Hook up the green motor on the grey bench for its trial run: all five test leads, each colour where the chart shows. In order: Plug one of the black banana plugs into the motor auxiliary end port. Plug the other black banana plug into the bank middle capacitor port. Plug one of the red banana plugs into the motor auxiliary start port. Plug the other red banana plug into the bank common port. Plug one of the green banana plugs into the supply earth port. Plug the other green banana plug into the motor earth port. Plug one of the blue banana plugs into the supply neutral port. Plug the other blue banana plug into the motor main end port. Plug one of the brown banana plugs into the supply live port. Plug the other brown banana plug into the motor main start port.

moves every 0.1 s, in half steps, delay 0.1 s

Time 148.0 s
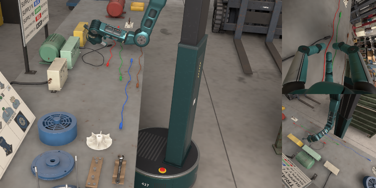C529 R451691748538553576589457486023t500480652i517510652m483510652e510664701

R503506518502514500500
R506508526502520500500t500498500
R506508530500522500500
R509510533500526500500
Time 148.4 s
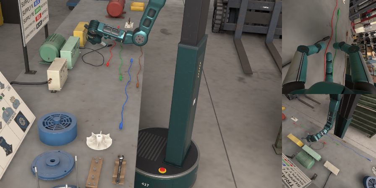C529 R452692752546552572587457475027t500478652i519511652m481511652e505663703

R509512537500528502500
R509512535500528502500
R508514531500524500500
R508518527500516500500
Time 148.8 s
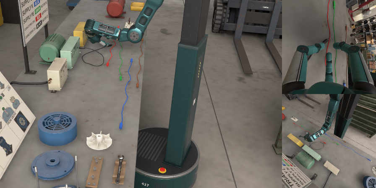C529 R454695759558553562581458459028t500478652i519511652m481511652e500660706

R508522525500510500500
R509524517
R507522510
R504516504
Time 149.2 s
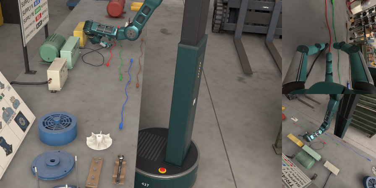C529 R456700764564552556577457452028t500478652i519511652m481511652e497659709

R500508500500500502500t500502500i498499500m502499500
R500508500t500504500i496498500m504498500
R500508500
R500508500t500503501i496498501m503498501
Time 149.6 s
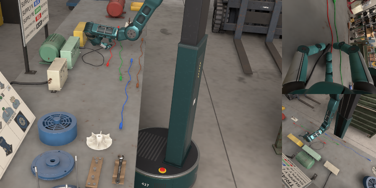C529 R456701765563553556577458452023t500481652i518510652m483510652e497659709

R500508500t500503501i496498500m503498501
Rt500501501i498499500m500500501
Rt500502499i495497497m504498498
Rt500506496i490494494m509495494
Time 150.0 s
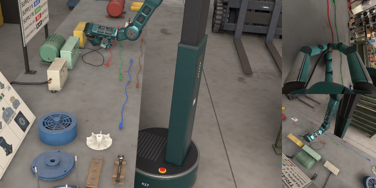C529 R456702765563553557577458452014t500485652i514508652m487507652e497659709

Rt500509495i487493492m513493492
hold
Rt500510495m512493493
Ri498499499
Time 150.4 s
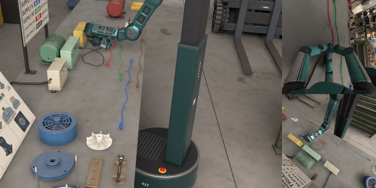C529 R456702765563553556577458452004t500486651i503502646m489507651e497659709

hold
hold
R500490500
R500474500
R500466502500492500500t500508497i500500501m510494495
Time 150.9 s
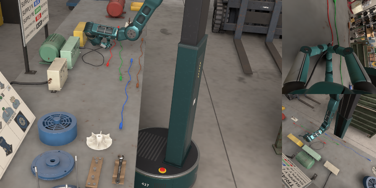C529 R456699765563553556577458452003t500486651i503502646m489507651e498659709

R500468502500484500500t500506498i502501502m507495497
R502476502500476500500
R500482504500468500500t500503499i505503503m504497498
R500484506498464500500i504502502m504497498
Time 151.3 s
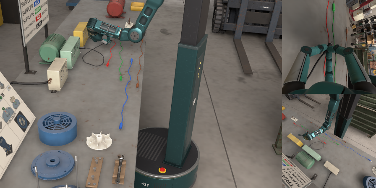C529 R456694766552553566585458467006t500485652i505503648m488507652e505662707

R498484506496464502500t500504498
R499484508496464502500m504497498
R499486510496464502500
R499488512494464502500
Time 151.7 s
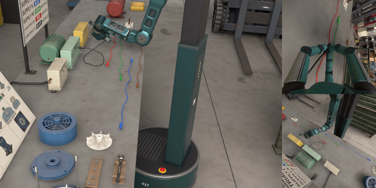C529 R455691768531556576591459493008t500485652i507504649m488507652e515665705

R499488512494464502500
R497490514494464500500
R497492514494464500500
R495494516494464500500
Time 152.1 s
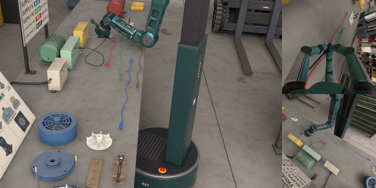C529 R454689770512560579590460517008t500485652i507504649m488507652e521667705

R495496516494464500500
R497496516496464500500
R497496516496464498500
R495498516496464498500
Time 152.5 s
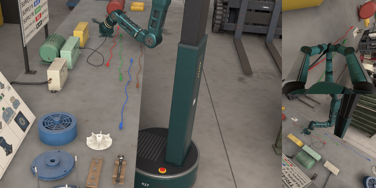C529 R452688774487564576580462545008t500485652i508504649m488507652e526667705

R493500519498464500500i499500500m505496497
R495500518500464500500m504497497
R495500516500464500500m504497497
R493500517502464500500m504497498
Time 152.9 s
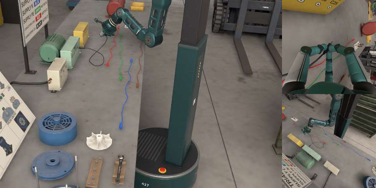C529 R451688778467564569565462566008t500485652i507504649m488507651e526667707

R491500517502464502500
R491502517502464502500
R491502517504464502500m505496498
R491502515504464504500
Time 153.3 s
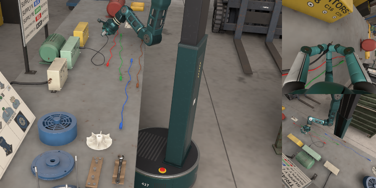C529 R448688781450562560548461579008t500485652i507504649m488507652e525667711

R491502515504464504500
R491502513504464504500
R489502513504462506500t500505498i499499500m506495497
R487504513502464506500i499500500m505496497
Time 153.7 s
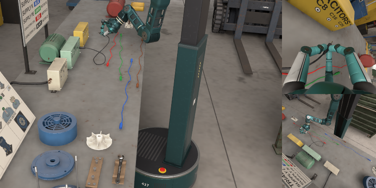C529 R445688783431558544522460589007t500485652i507504649m488507652e522665719

R487504513502464504500m506495497
R487504511502464504500m505496497
R485504509502464504500m505496497
R485504509500466502500m505496497
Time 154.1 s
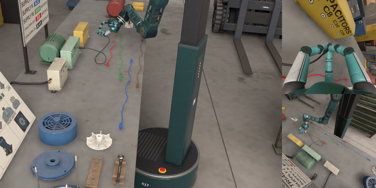C529 R442689785420554524499458591007t500485652i506504649m488507652e519661730

R486504507500466502500m505496497
R486504505500470502500m505496497
R486504505500476500500m505496498
R482504503500486500500m505496498
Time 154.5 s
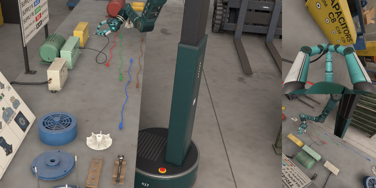C529 R439690786415553505479458588007t500485652i506504649m488507652e514655740

R478506502500492500500m505496497
R484504499m505496497
Rm505496497
Rm505496497
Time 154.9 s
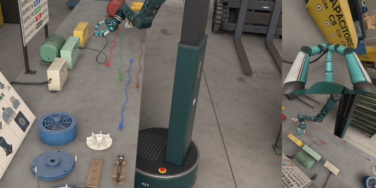C529 R436691786415553502476458588007t500485652i506504649m488507652e512653742

Rm505496497
Rm505496497
Rm505496497
R496500500m505495497
R492500497m505495497
R488500495m505495497
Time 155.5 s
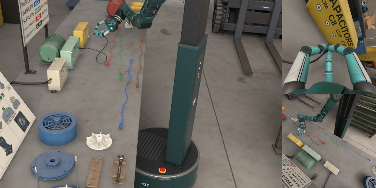C529 R435691786415553502476458588007t500485652i506504649m488507652e511653742

R485502493m505495497
R483500491m505495497
R483500493m505495497
R486500495m505495497
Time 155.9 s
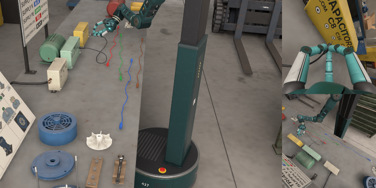C529 R432691784415553502476458588007t500485652i506504649m488507652e510653742

R490500497500500502500m505495497
R492500499m505495497
R492500501m505495497
R492500501m505495497
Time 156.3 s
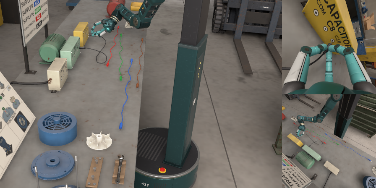C529 R430691784415552502476458588007t500485652i506504649m488507652e509653742

R492500499m505495497
R492500501m505495497
R494500500m505495497
R492498501t500506497i499499499m506495496
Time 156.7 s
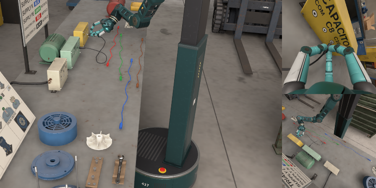C529 R428691784415552502476458588007t500485652i506504649m488507652e508652742

R492498501t500507497i497498498m508494496
R492500501t500508496i496498497m509493495
R490500501t500509496i495497497m511492494
R488500501t500511495i495497497m512491493
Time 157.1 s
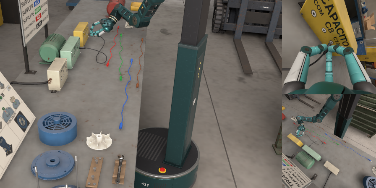C529 R428691784415553502476458588004t500486651i503502647m488507652e507651743

R488500499t500512494i495497497m514490491
R490500499m513490491
Ri497498498m513490492
R490500501t500506498i498499499m507495497
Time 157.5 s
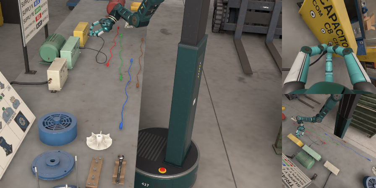C529 R426691784415553502476458588002t500486651i502501646m489506651e507651743

Rt500499500i501500500m500500501
Rm499500500
R494502500t500498500i502501501m499501500
Rt500498500i503502501m498501500
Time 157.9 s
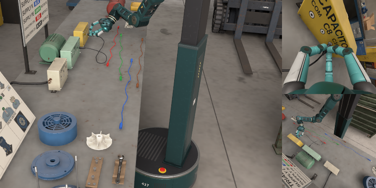C529 R426691784415552502476458588004t500485652i502501646m488507652e506651743

Rm498501500
Rt500498500i502501500
hold
R502502500500500504500
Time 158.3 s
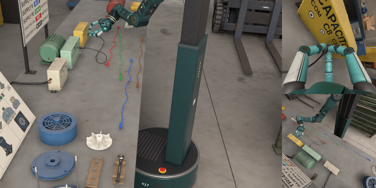C529 R425691784415552502476458588010t500482652i505503647m486508652e506651743

R506506500501502514500
R508510499500500522500t500501500
R508510499500500528500i501501501
R506512500502502530500
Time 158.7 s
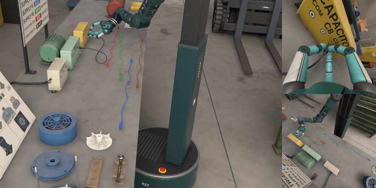C529 R426692784408539502483455587011t500482652i506503647m486508652e510653742

R504512500502502530500t500501500
R504510502502500522500i499500499
hold
hold
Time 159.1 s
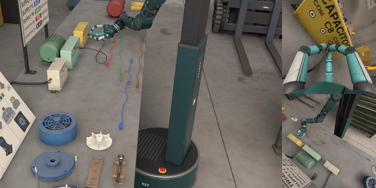C529 R427694784403524503491451587013t500483652i509505649m486508652e512654742

Ri496497497
Ri495497497
Rt500504501i506503504m503498501
hold
R498500500498500500500t500502500m504498500
Rt500498500m505497500
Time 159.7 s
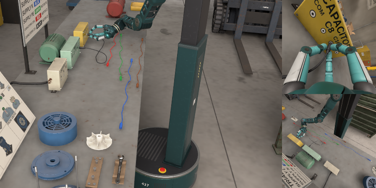C529 R427694784403524503491451587013t500485653i513508652m487507653e512654742

Rm505497500
Rt500504498i496497498m504498497
Rt500512495i488493493m511494492
Rt500514494i485491492m513493491
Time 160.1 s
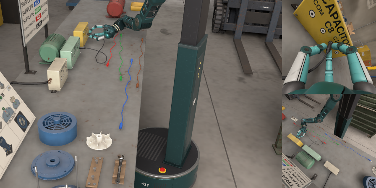C529 R427694784403524503491452587011t500484653i514508652m491505653e512653742

Rt500513494i486492492m514492491
Rt500515493i483490490m516491489
Rt500517491i481489488m519489487
hold
R498500500
R492500501
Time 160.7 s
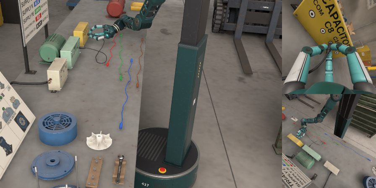C529 R427694784403524503491452587006t500487652i512507651m493504651e511653742

R488498499
R482498499t500519489i478487485m521488484
R478500500t500521487i475486482m524486481
R474498500t500523485i473484480m526485478
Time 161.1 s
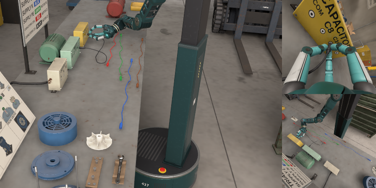C529 R426694784403524503491452587006t500487652i512507651m493504651e511653743

R470498500t500523486
R466498499m525485479
R464498499
hold
